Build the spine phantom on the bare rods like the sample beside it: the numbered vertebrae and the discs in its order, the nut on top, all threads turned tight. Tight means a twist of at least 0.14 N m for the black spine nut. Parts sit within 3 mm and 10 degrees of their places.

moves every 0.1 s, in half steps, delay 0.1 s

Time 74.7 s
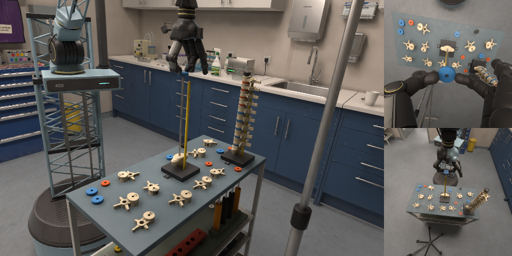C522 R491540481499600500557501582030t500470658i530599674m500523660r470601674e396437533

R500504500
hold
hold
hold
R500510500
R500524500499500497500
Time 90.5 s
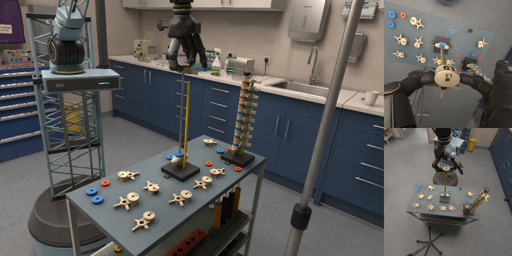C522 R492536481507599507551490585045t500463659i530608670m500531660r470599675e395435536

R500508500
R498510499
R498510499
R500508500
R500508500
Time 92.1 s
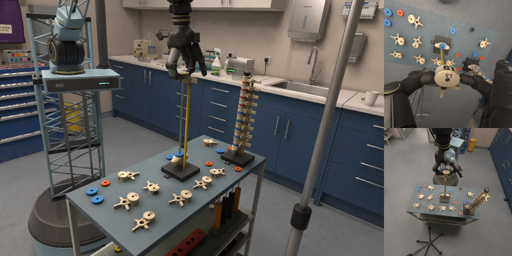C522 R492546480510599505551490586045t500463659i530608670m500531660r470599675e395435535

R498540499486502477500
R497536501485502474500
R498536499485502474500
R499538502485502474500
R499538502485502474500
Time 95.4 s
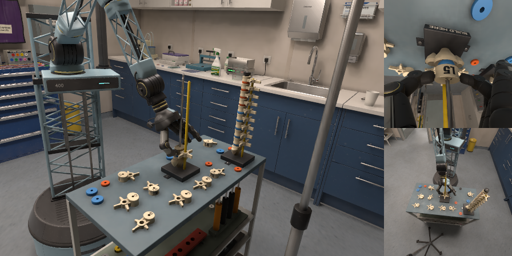C522 R493617480546587483550491586049t500461661i530608670m500534661r470599675e406457512

R471478518503500505500t500498503i500503498m500504503r500505497
R462470528506502508500t500501500i500508494m500503504r500514491
R461466538509512511500t500502497i500511492m500501503r500519487
R465464543512522516500i500510492
R476468547515526519500t500500498i500506495r500512491
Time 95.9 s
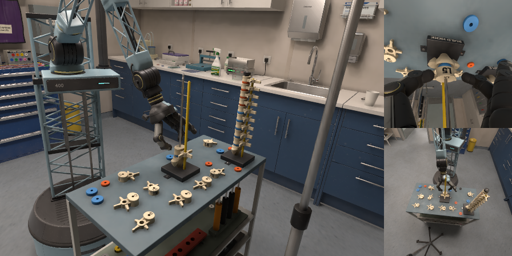C522 R484610486540590485555490583055t500460664i530614666m500538665r470614665e405447523

R486476544514528521500i500505496r500508494
R490484537515528524500i500505496e540486578
R496490539517528526500r500502498e537496560
R499506542519532531500i500505495
R503530549524534535500i500505496
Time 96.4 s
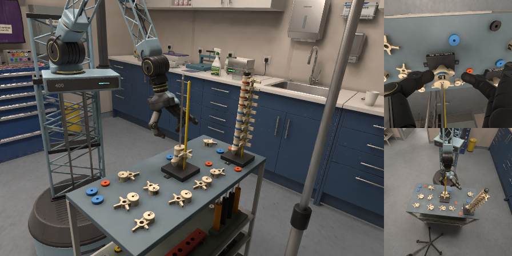C522 R480605497519598490575492566055t500460663i530620661m500538666r470623659e414444540

R507562544522526530500i500505496r500503497
R505584531514514521500
R501584517i500503497
R503570509499500502500
R501548504496500499500
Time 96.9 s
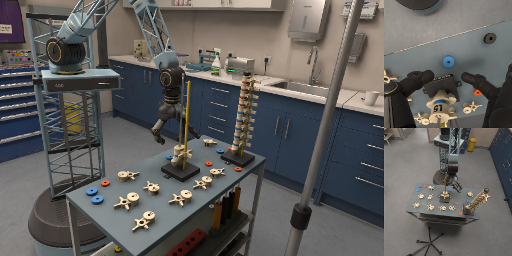C522 R481622506500600502585499552055t500460663i530624657m500538666r470622659e429458539

R497530501
hold
hold
R500500500
hold
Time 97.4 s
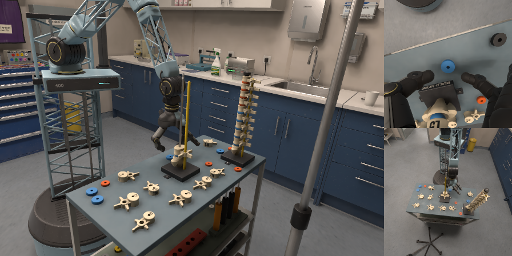C522 R481628506500600500585500552055t500460663i530625657m500538666r470622659e431461539

R500502500t500502497m500499497r500502498
R500512500t500505495m500495495
R500526500t500502500i500499501m500498500
R500540500t500503500i500495505m500496500r500500499
R500544500t500500498i500500501m500498498r500503497
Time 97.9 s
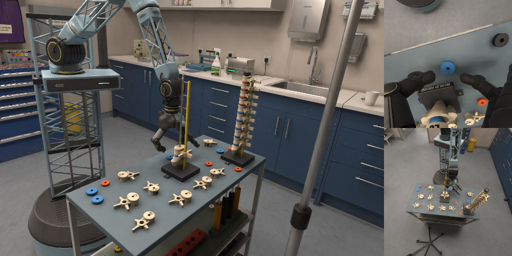C522 R481631506500600500585500552049t500463660i530624657m500535663r470621660e434464538

R498538499t500501500i500501499m500501500
R500524500i500500499m500498498r500504496
R500510500t500501499i500501498m500500498r500505495
Rt500501500i500502498m500499499r500505496
Rt500500498i500505495m500502499r500506495
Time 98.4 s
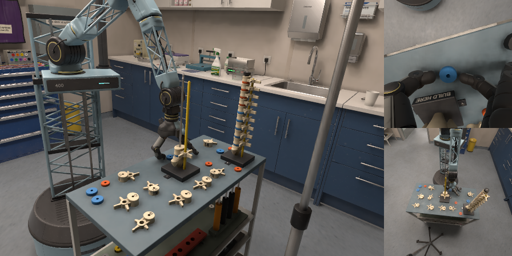C522 R481638506500600500585500552045t500464659i530619662m500532661r470619662e436468536

Rt500501499i500503497m500501500r500503497
Rt500500499i500505495m500497499r500503497
Rt500503500m500493500r500502498
Rt500507500m500490500
Rt500510500m500489500
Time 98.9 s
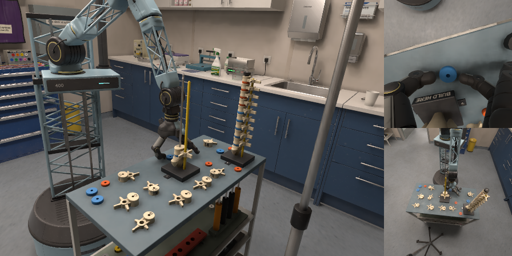C522 R481638506500600500585500552040t500465658i530619662m500529660r470624658e436468536

Rt500511500m500495500
Rt500501500m500499500
Rt500499498i500505496m500496498r500499501
Rt500500497i500501499m500493496r500493506
Ri500497503m500494497
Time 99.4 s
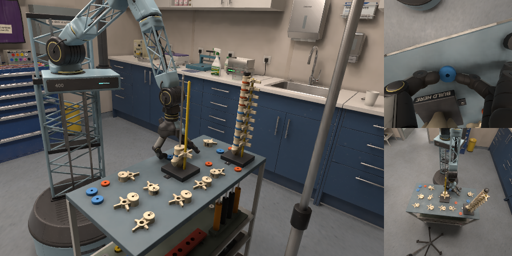C522 R481638506500600500585500552030t500470658i530620661m500524660r470624658e436468536

Rt500503498i500494505m500494498r500492506
Rt500504499i500495504r500492506
R500498500i500495503m500495499r500492506
Rr500492505
R500496500i500498501r500492505
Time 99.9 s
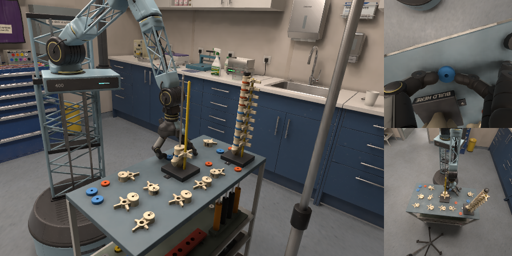C522 R481638506500600500585500552030t500470658i530612667m500523660r470612667e436468536

R500494500i500494504r500494504
R500488500i500492505r500493504
R497480501
R497468501i500497502r500498501
R500460500i500498501r500498501e486472518
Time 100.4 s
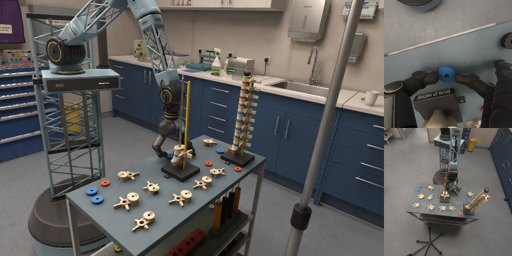C522 R481635506500600500585500552030t500470658i530604672m500523661r470601673e434465537

R500462500
R500472500500500500500
R498484499
Ri500498500
hold
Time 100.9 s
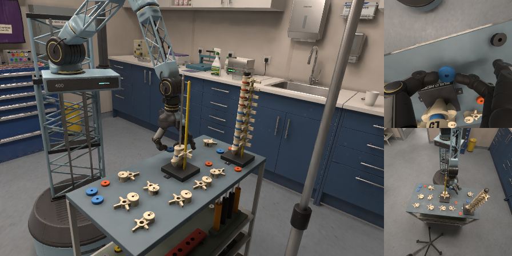C522 R481628506501600500585500552030t500470658i530602673m500523661r470600674e431460540

hold
R501486498
R500468500
R497436501504500501500
R495408503505498504500
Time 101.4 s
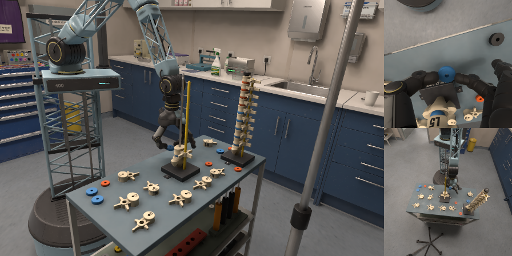C522 R481624506500600500585500552030t500470658i530600673m500523661r470600674e428456541

R493386502508490507500
R491378508514482509500e442446511
R491378510517472512500
R488378511517466514500
R486378512516464516500
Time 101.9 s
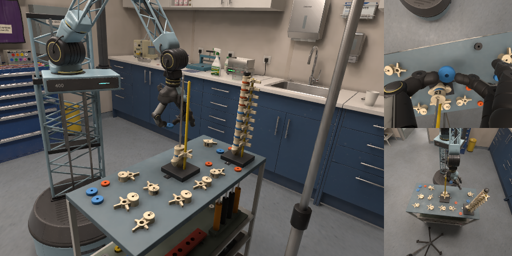C522 R479595508493599509576499564030t500470658i530600673m500523661r470600674e414443544

R482378515516464516500
R481378515512470514500
R483376513509476511500e460466525
R484374510506486506500e457464528
R486374504504496501500e451464528
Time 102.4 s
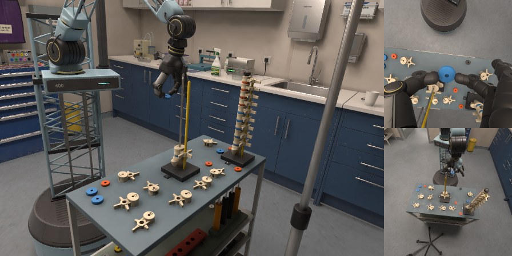C522 R474563512480597515557499582030t500470658i530600673m500523661r470600674e402433549

R492376491499500496500
R499378477494500492500
R514386456490500486500
R524402438489500482500
R532438420489500482500
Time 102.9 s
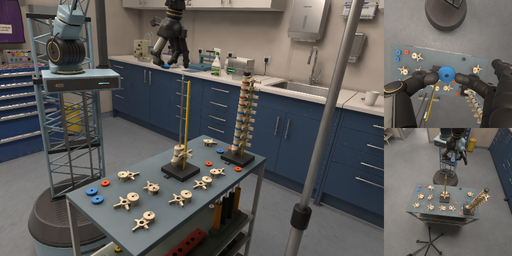C522 R474533506488599511557498582030t500470658i530600673m500523661r470600674e389426554

R535476412488500484500
R531518422491500489500
R522540444494500492500
R510544470496500494500
R504534489
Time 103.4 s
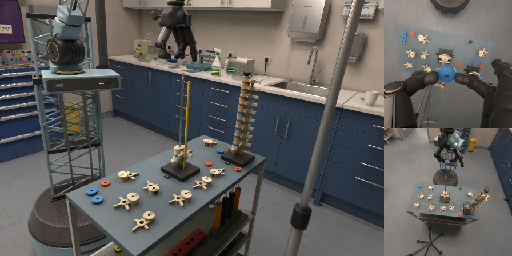C522 R482532488498600504556498583030t500470658i530600673m500523661r470600674e393429548

R500518500
hold
hold
hold
R513500492
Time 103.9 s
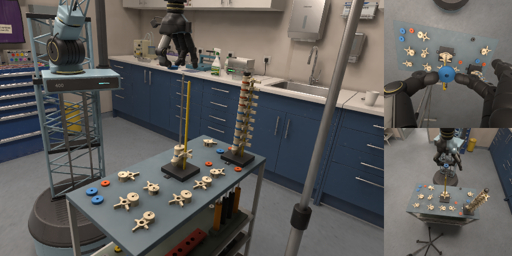C522 R482535487499600503556498583030t500470658i530600673m500523661r470600674e393430548

R526502483
R540504473
R543504470
R533502477
R519504485e518512495
